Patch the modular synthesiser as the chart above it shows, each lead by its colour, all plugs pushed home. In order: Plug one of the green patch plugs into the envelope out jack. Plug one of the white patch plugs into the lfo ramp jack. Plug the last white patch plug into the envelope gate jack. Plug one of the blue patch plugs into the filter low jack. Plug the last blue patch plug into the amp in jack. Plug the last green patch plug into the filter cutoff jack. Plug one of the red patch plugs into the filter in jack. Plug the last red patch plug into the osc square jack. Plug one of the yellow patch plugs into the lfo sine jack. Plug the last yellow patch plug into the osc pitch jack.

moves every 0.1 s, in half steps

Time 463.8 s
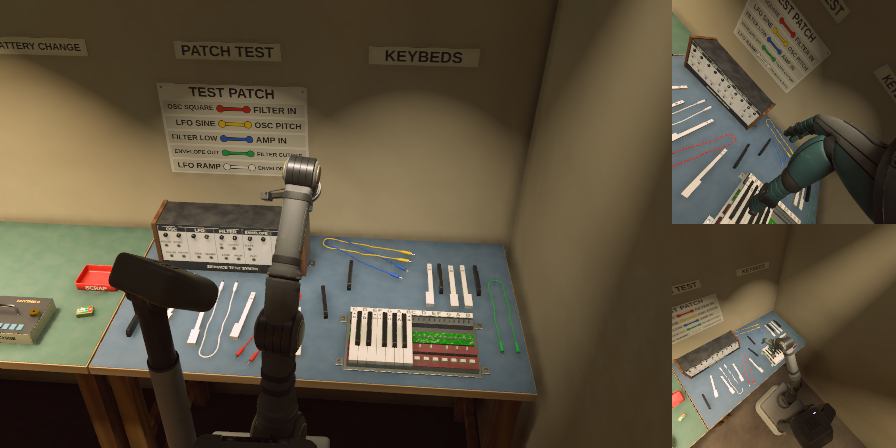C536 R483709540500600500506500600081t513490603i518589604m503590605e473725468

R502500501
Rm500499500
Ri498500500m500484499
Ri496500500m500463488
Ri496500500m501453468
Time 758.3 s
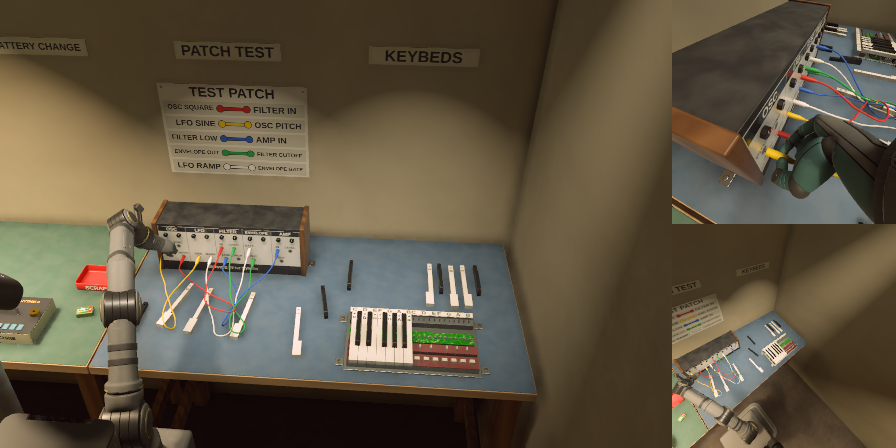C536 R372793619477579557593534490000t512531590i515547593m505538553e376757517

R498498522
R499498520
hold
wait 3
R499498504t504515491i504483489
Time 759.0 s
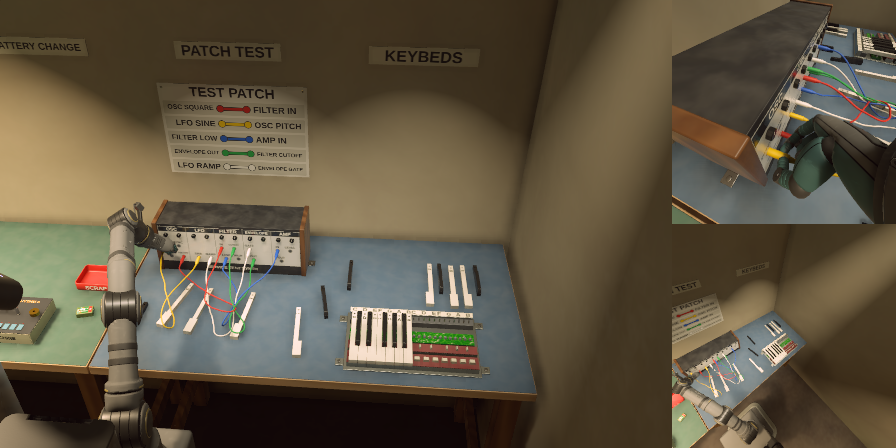C536 R371793620477579557593534490000t511533590i515548593m505538553e375758519

R498498496t500499500i500499500
Ri500501500
R499496494500498500500t500498500i500502500
R504482483t500498500i500502500
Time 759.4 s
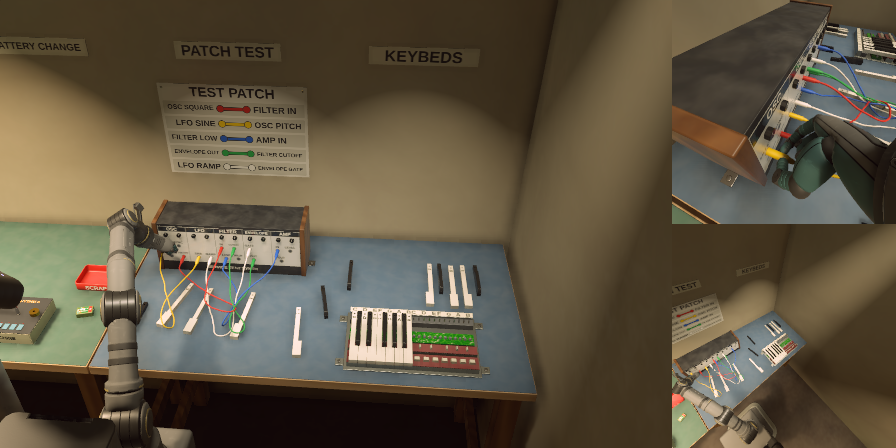C536 R371793620477578558593534490001t511531590i515550593m505538553e375757517

R509462464501498498500t500497500i500502500
R510434434503500490500t501495500i499504499m500499503
R507414408506502479500t502496500m500498506
R499402386509504466500i500502499m500498506
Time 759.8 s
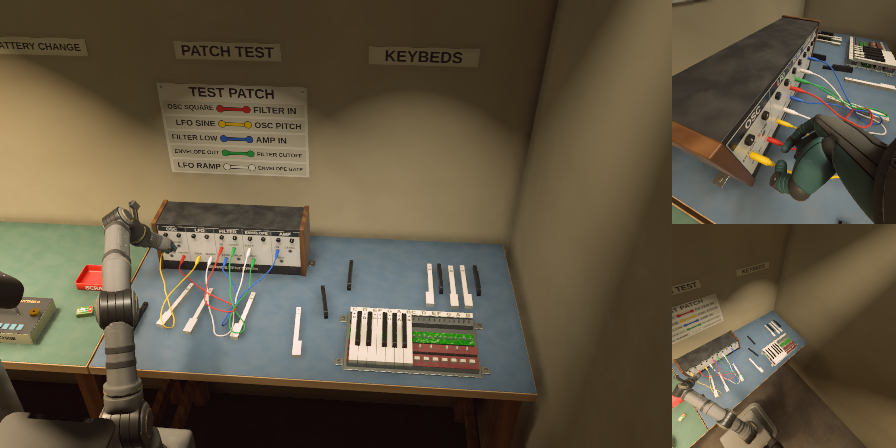C536 R373785611481578559595530491006t512527590i514554593m505537555e376749508

R493402376513504459500t502499500i500500499m500500506
R490408382511504458500
R492418393510504462500m500501503
R492436414508502471500
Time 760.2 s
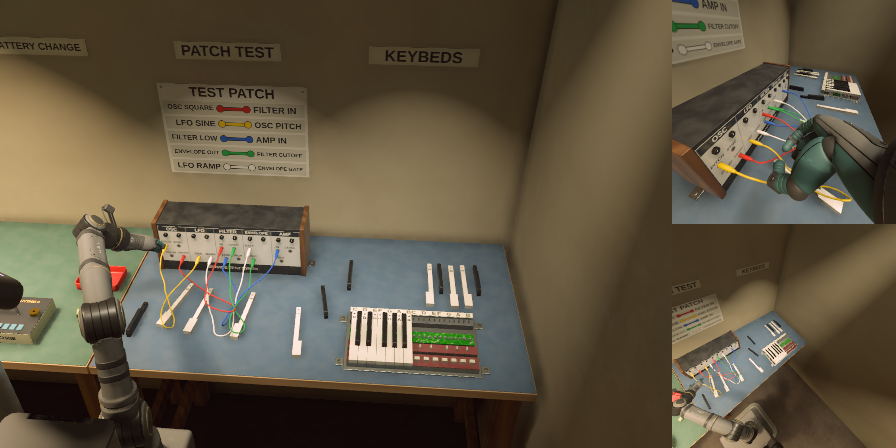C536 R372769592499576565599509491007t514526590i515554592m505537561e376741490

R495452437505502481500m500500501
R497472462503502490500
hold
hold
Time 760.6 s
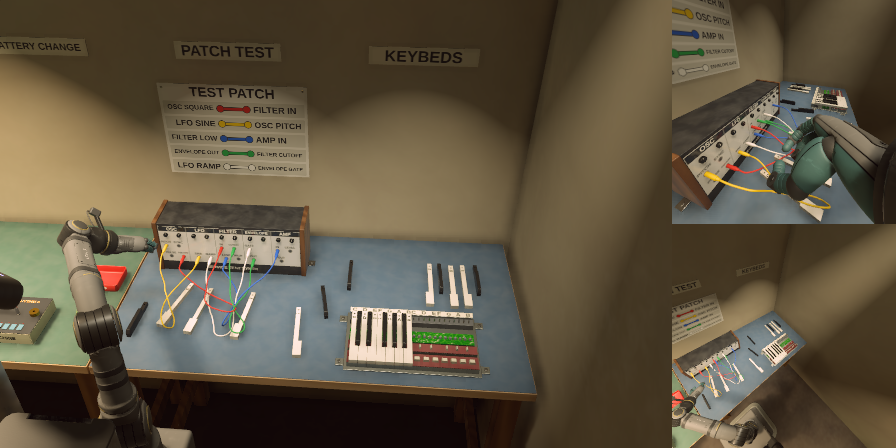C536 R371763584506574567600501490007t514526590i515554592m505537562e377739483

hold
R502498501
hold
hold
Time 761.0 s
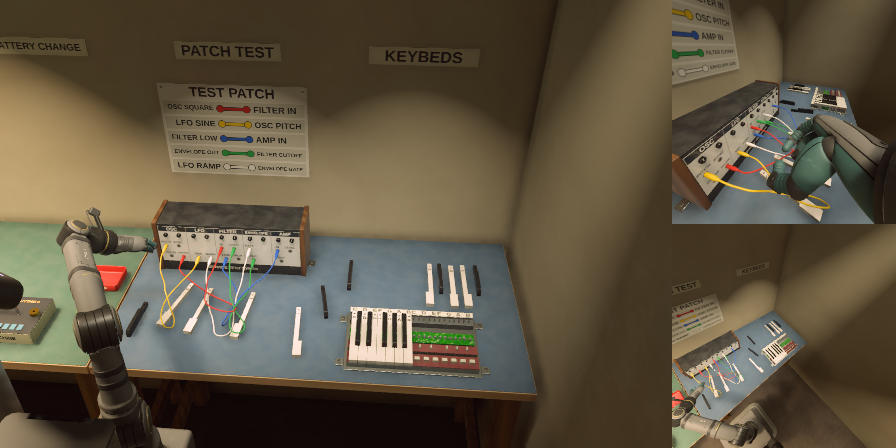C536 R371763584506574567599501490007t514526590i515554592m505537562e376739483

hold
hold
hold
hold
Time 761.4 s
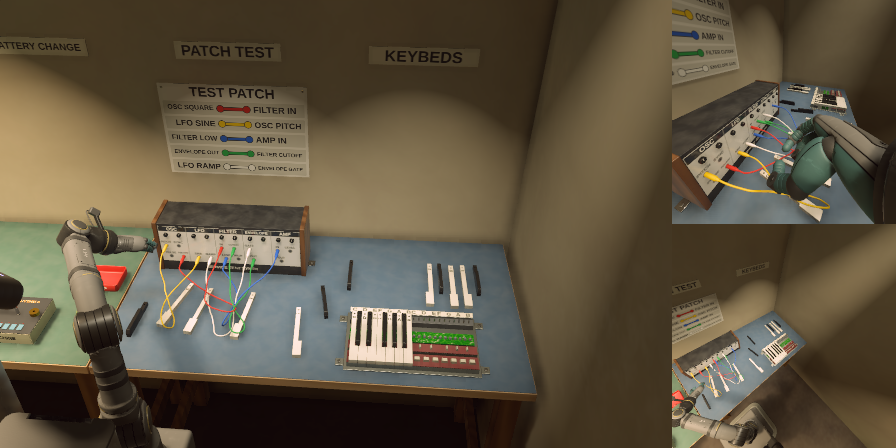C536 R371763584506574567599501490007t514526590i515554592m505537562e376739483

done
